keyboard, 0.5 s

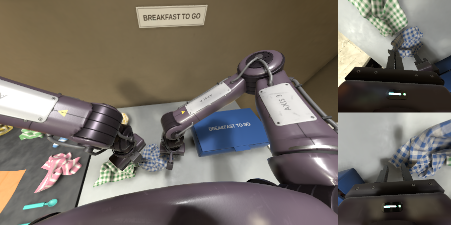R 14 612 191, -1 100 0, -100 -1 5, 35. L -135 481 133, 1 100 0, 59 0 81, 2. Base. Head -8 52. Camera 669, 0 79 61, 100 0 0

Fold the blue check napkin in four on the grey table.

R> a2 f36 s2 q1 L> z2
